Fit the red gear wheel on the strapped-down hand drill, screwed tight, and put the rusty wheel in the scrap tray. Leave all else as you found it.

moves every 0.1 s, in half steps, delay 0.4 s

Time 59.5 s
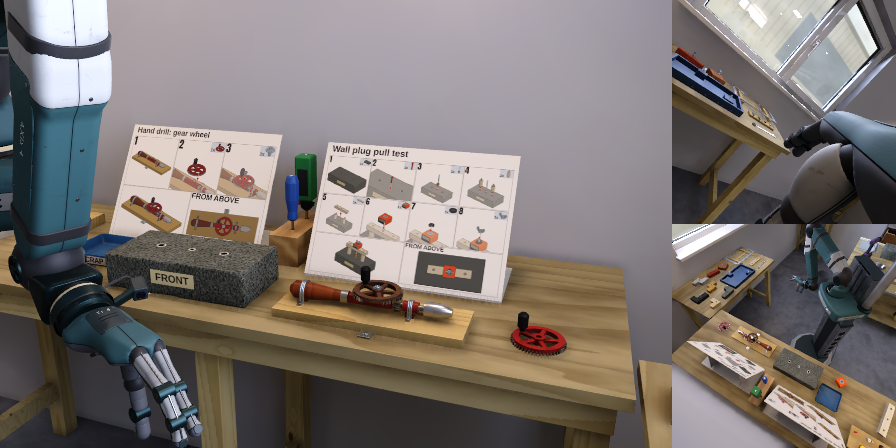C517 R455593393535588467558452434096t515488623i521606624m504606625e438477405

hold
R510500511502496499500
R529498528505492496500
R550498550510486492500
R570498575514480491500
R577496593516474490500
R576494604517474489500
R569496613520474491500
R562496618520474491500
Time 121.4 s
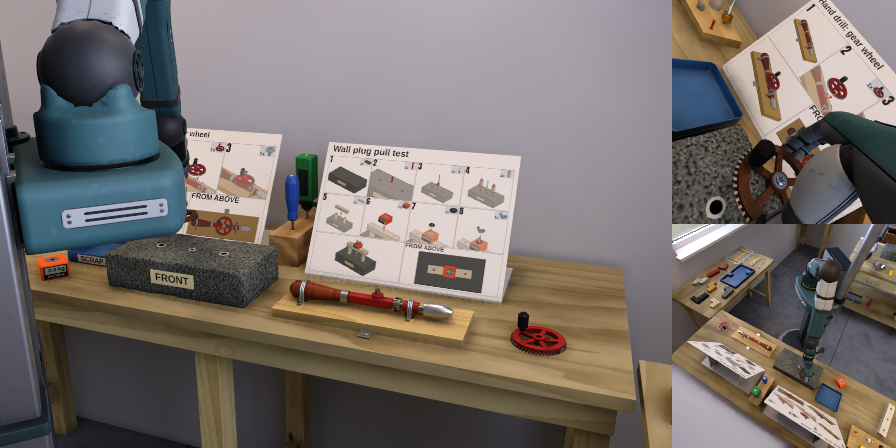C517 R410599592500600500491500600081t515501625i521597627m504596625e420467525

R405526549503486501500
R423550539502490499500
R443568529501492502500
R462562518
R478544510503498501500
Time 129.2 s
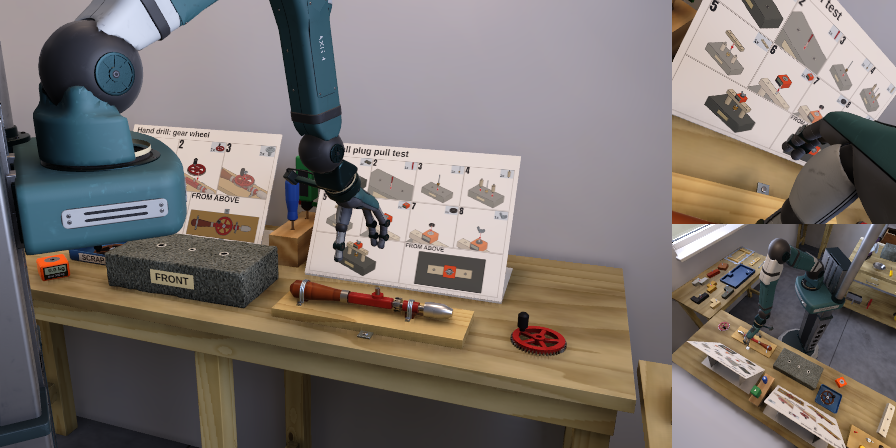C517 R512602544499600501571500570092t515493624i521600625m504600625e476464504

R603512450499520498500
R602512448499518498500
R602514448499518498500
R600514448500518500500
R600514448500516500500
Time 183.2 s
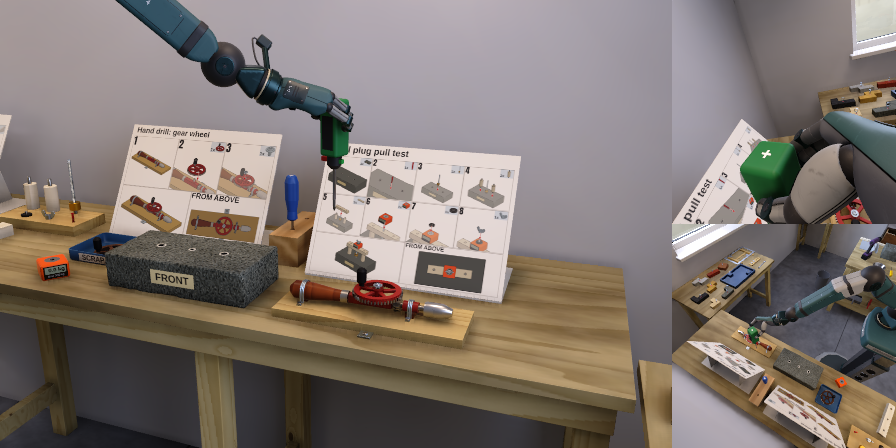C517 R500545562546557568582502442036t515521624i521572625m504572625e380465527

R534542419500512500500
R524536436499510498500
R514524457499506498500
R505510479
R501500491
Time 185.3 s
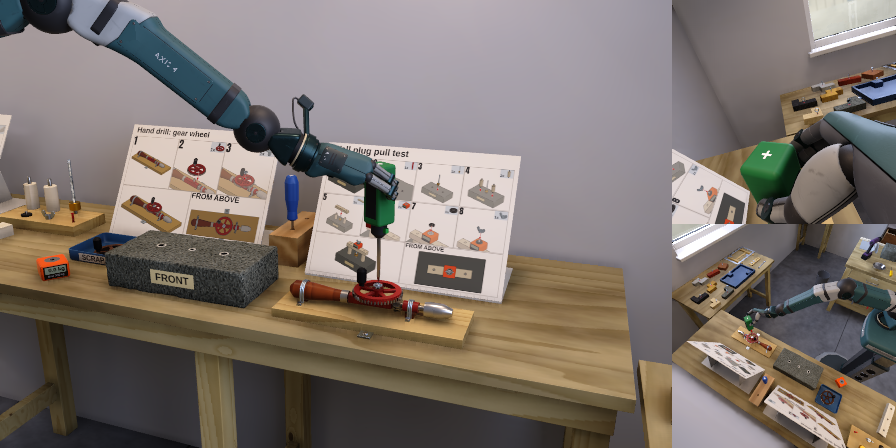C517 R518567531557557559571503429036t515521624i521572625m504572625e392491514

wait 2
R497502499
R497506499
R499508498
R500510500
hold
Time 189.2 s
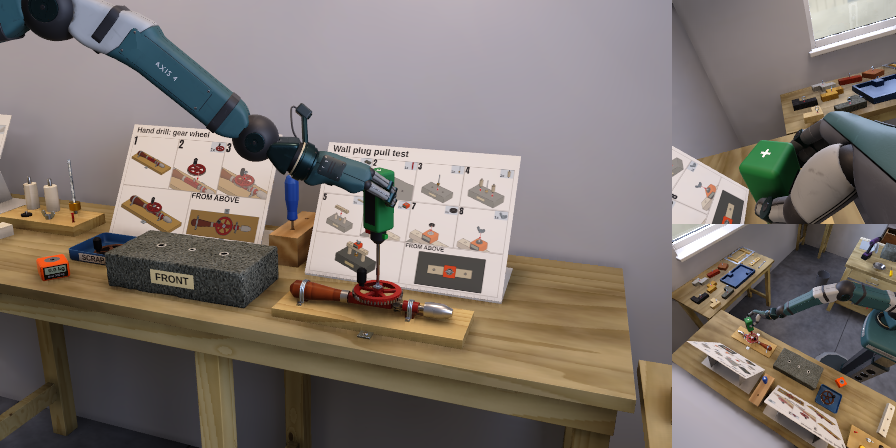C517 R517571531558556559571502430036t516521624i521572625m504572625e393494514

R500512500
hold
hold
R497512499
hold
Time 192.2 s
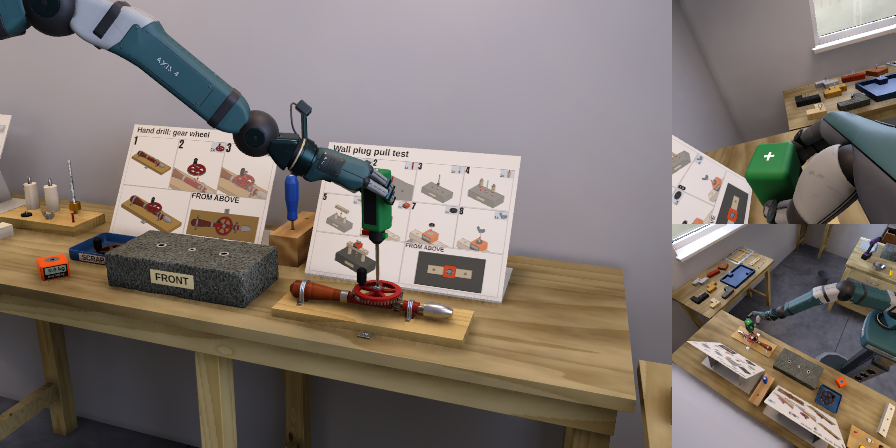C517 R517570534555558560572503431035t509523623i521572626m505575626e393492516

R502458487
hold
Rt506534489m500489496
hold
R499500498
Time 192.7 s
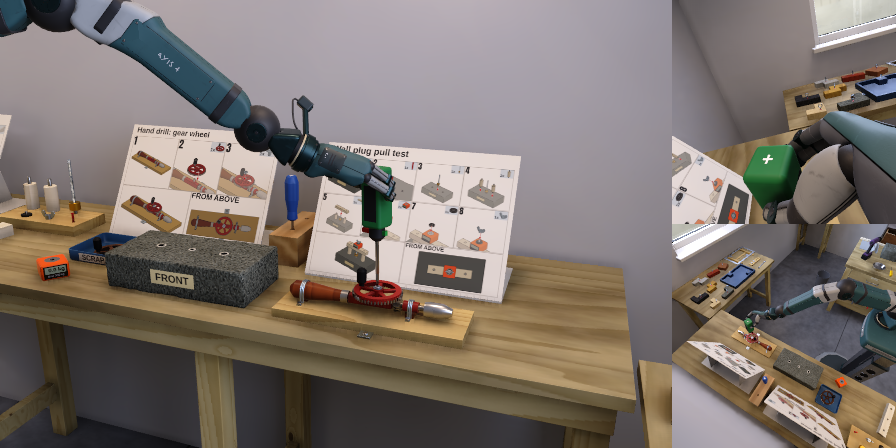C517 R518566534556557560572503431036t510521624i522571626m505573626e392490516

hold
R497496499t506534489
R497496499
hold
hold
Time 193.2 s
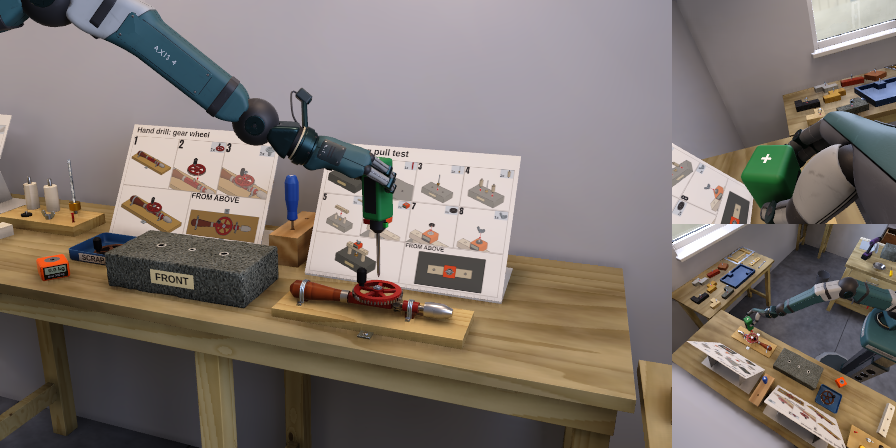C517 R517565533556557560572503430036t510521624i522570626m505573626e392488515

hold
hold
R498478501
R496456508
R488442530503496501500
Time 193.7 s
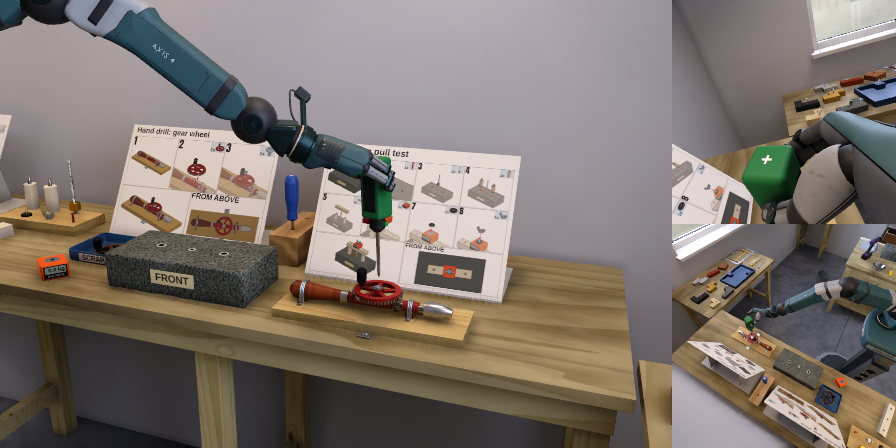C517 R517564533556557560572503430036t509521624i522570625m505573626e392488515

R479442554504494505500t506533489
R470446570503492503500
R460454576503490503500
R450460580503488501500
R442466581501488502500
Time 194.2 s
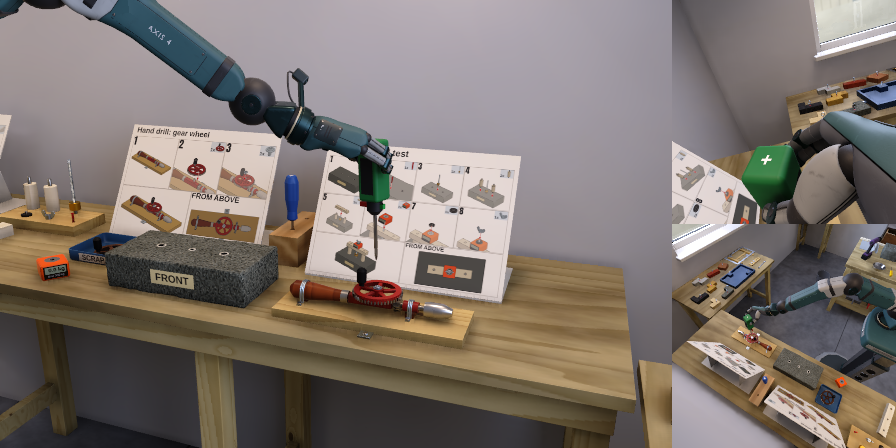C517 R515555537555557561573504431036t508521624i522570625m505573626e390482516

R438472582501486502500
R437472585500486500500
R437474585500486500500
R437474583500486500500
R437474583500486500500
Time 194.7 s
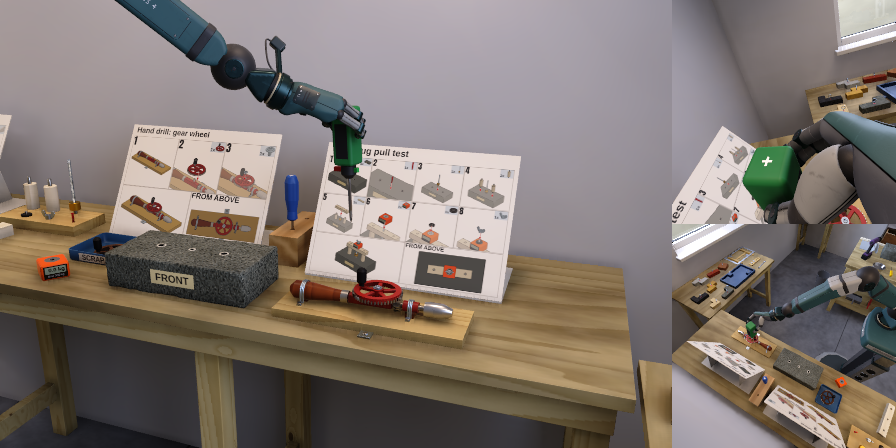C517 R502545558547556568579507439035t507521623i522570625m505573626e382469523

R437474585500484500500
R440474586500484500500
R446476590501484502500
R458478596501484502500t509533489i498479493
R472484599500484500500
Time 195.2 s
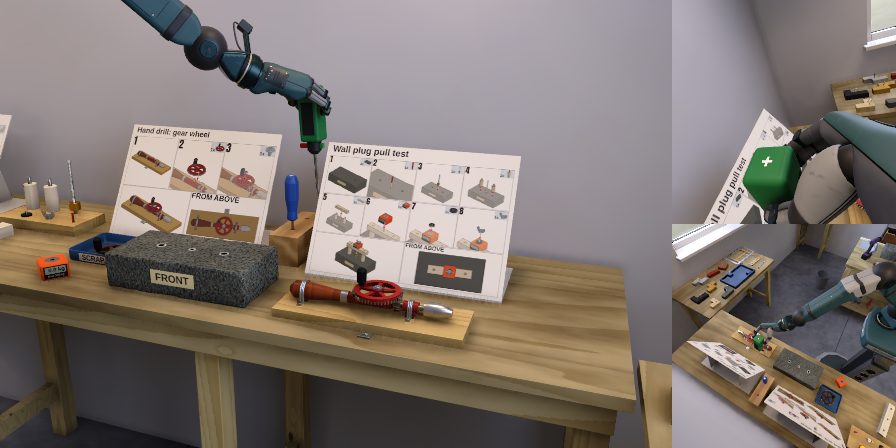C517 R486538580538556573586507450035t506521623i522570625m505573626e373458531

R491490603500484500500
R504496605500486500500
R512512598500488500500
R516532586500490500500
R516554560502494499500
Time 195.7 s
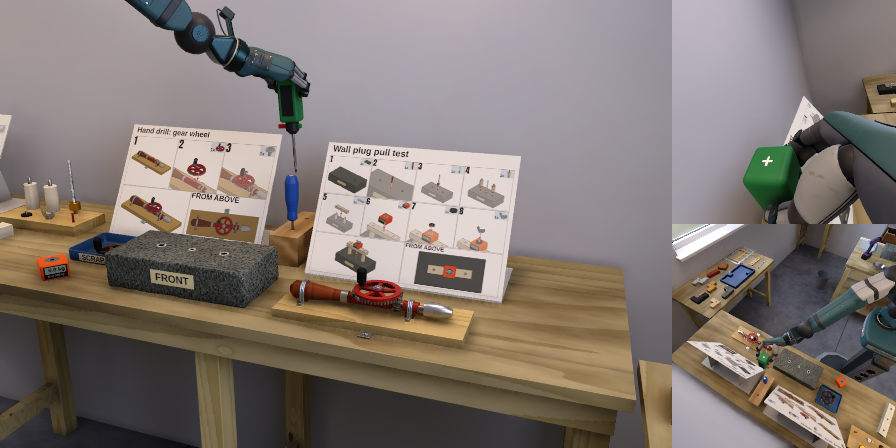C517 R475533606527556578593507463035t507521623i521570625m505573626e367455539

R514572538
R512578521502498499500
R509578514
R506572506
R504564501
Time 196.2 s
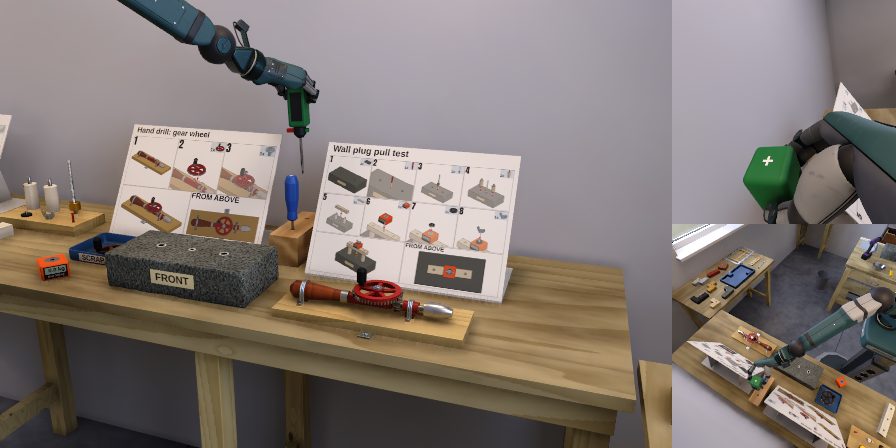C517 R478542628520557580596507471035t507521623i521570625m505573626e373470550

R503552497
R503538497
R501522497
R501504497
hold
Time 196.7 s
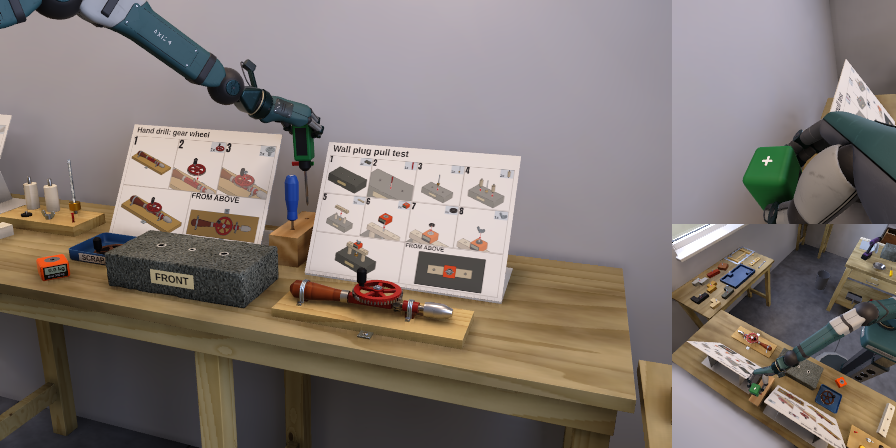C517 R480560632519556580596507472035t507521623i521570625m505573626e378487554

hold
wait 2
R499498498
R500500500
hold
hold
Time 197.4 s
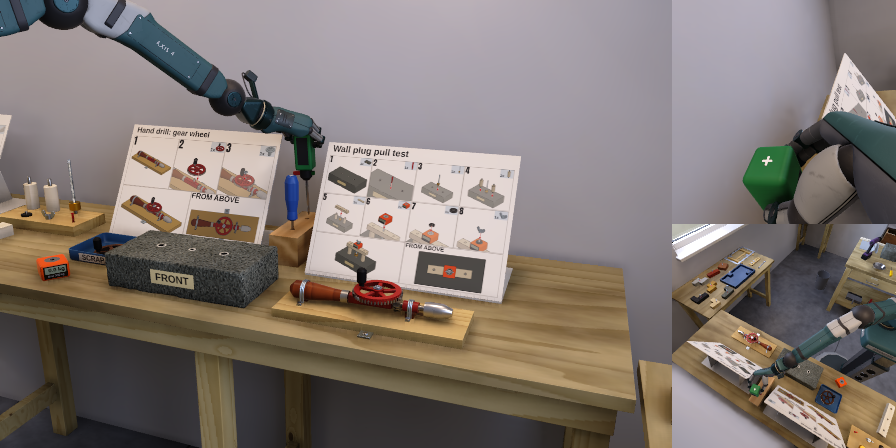C517 R481566631519556580596507472035t507521623i521570625m505573626e379491555

R499496498
hold
R501500496
R500508494501502504500
R498514494502504506500
R499516496
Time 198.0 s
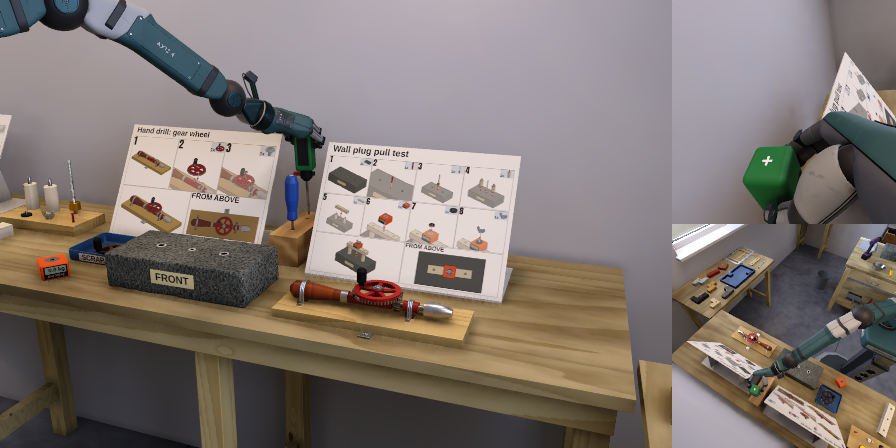C517 R481566632519556580596507472035t507521623i521570625m505573626e379491555

R499512498
hold
R499498498
hold
hold
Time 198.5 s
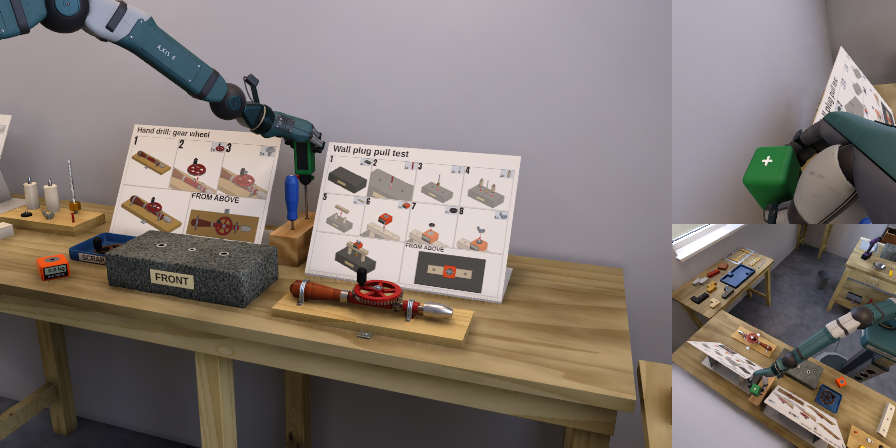C517 R481569631519556581595510470035t507521623i521570625m505573626e380493555

R499514498
R501532497501502502500
R504546499
R504552499501502502500
R503546497
R501534496503502501500t509534489m500489497
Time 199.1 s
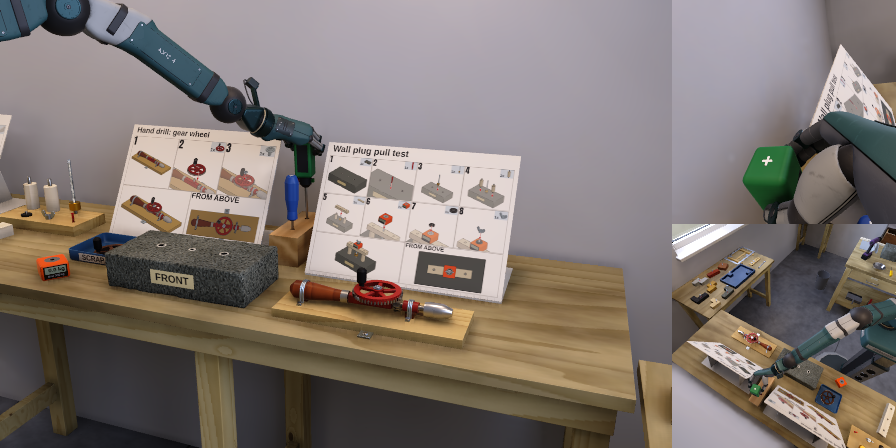C517 R481571631519556581595510470035t507521623i521570625m505573626e380494555

R501516496
R499504498500500500500
R499498498
hold
Rt507526493i499484495m500492498
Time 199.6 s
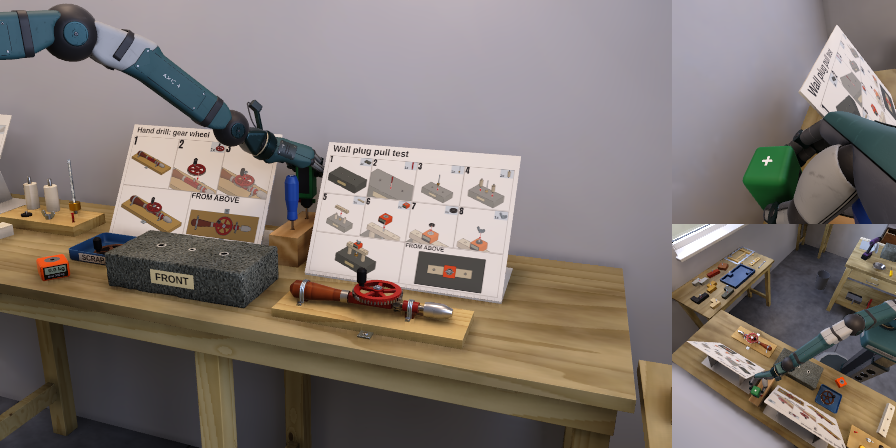C517 R482583630519556581594512469035t507521623i521570625m505573626e382505555

R500498500t502509499i500494499m500497500
Rt500499500i500501500m500501500
Rt500497500i500503500m500503500
Rt500496500i500505500m500505500
Rt505490500i500510500m500510499
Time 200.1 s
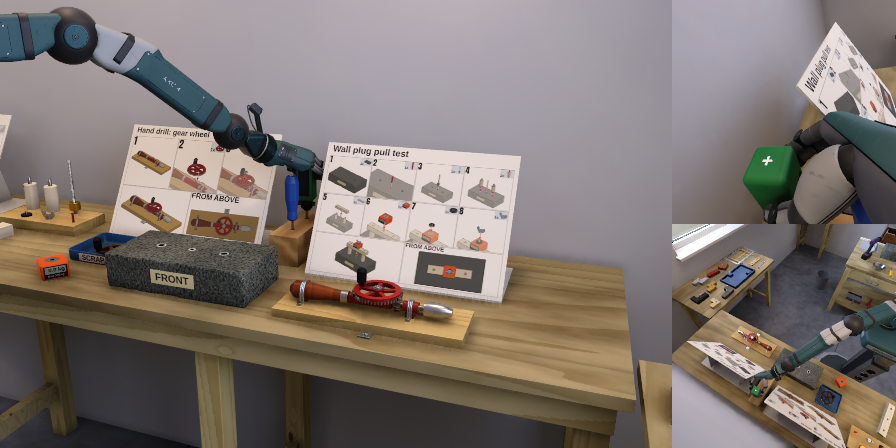C517 R482584630519555581594512469035t507521623i521570625m504573626e382506555

Rt506492501m500506500
Rt506496501i500505500m500502500
Rt504500501m500499500
Rt503501500
R499498496t502501500
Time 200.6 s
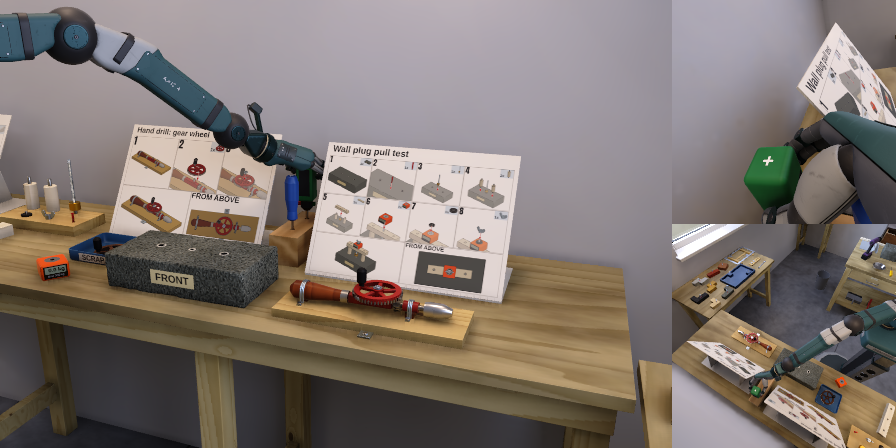C517 R482584630520555581594512469044t507517623i521575626m504578626e382506555

R489490483499500496500
R481478464497498492500
R477456449495500491500
R477440438495502491500
R478432434497502492500
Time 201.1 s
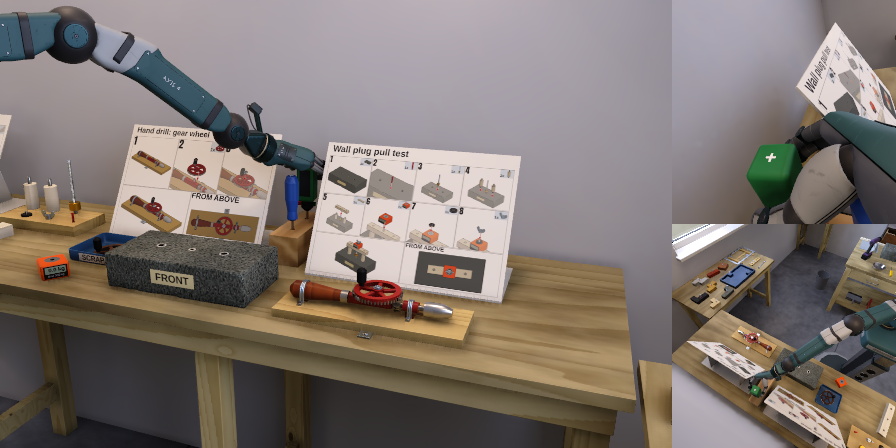C517 R482584630520555581594512469055t515512624i521582626m504582626e382505555

R480428433496504495500
R480428435497504497500
R482434439497504497500
R487448452499504498500
R491464469499504498500
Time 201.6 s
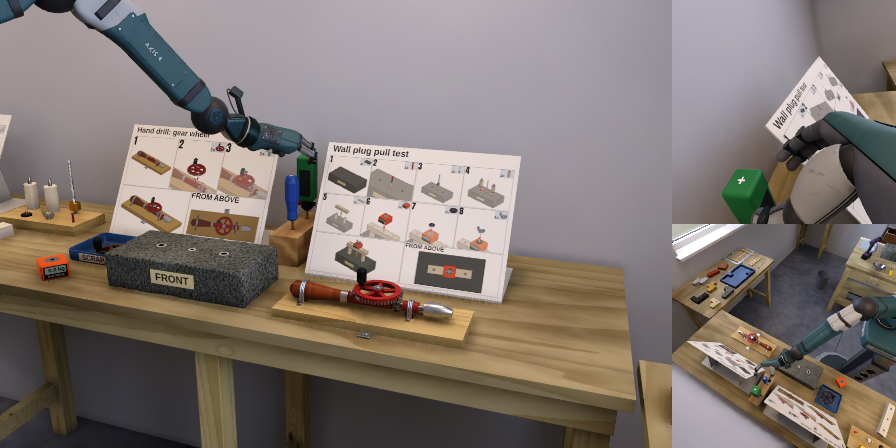C517 R476570614525556579595503468055t515512624i521582626m504582626e380484550

R496482484
hold
hold
hold
hold
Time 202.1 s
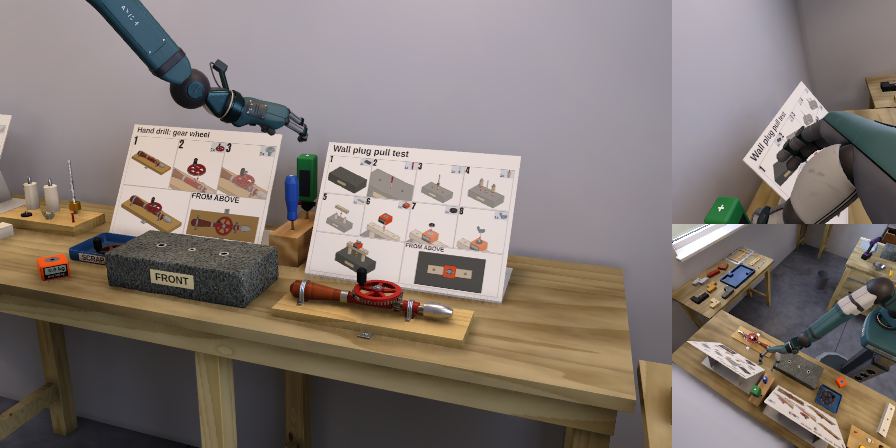C517 R473556601530557577593500464055t515512624i521582626m504582626e375466542

hold
hold
R501500502
hold
hold
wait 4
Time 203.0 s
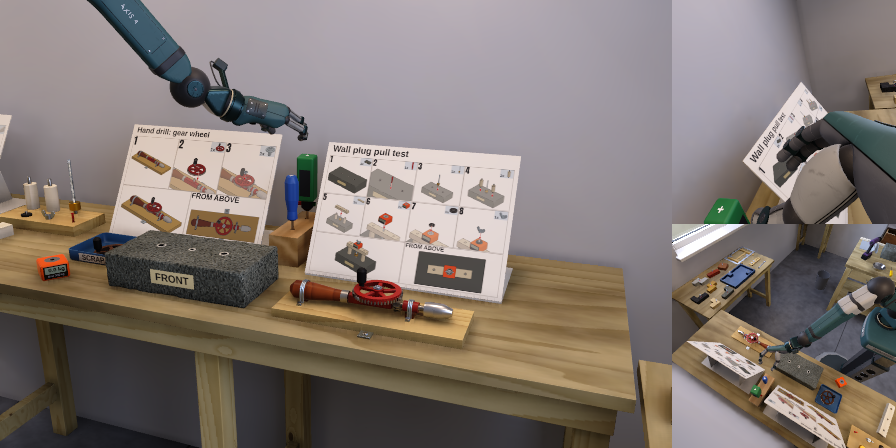C517 R473556601530557577593500464055t515512624i521582626m504582626e374466542

hold
hold
hold
hold
hold
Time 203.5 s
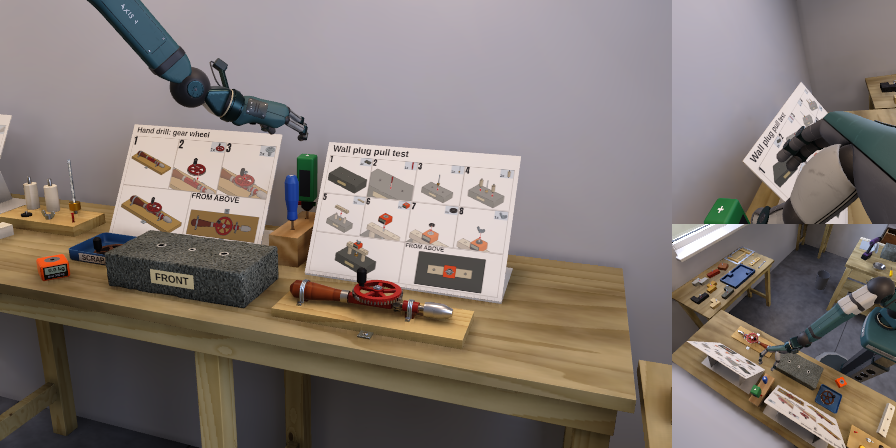C517 R473556601530557577593500464055t515512624i521582626m504582626e374466542

hold
hold
hold
hold
hold
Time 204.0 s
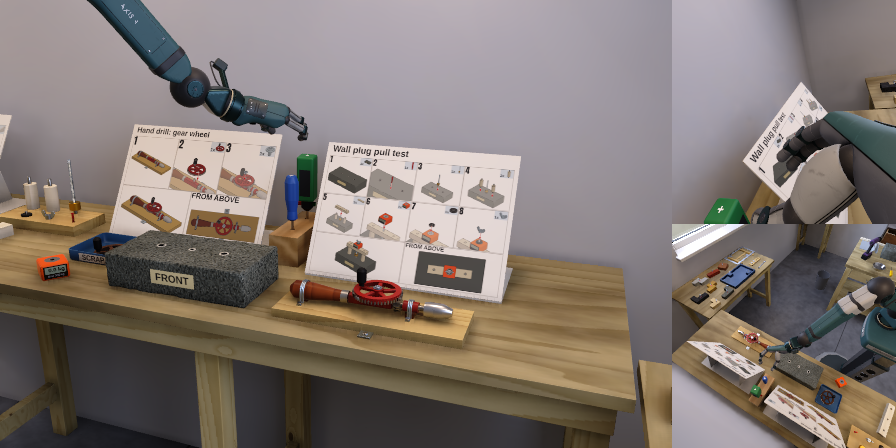C517 R473556601530557577593500464055t515512624i521582626m504582626e374466542

done
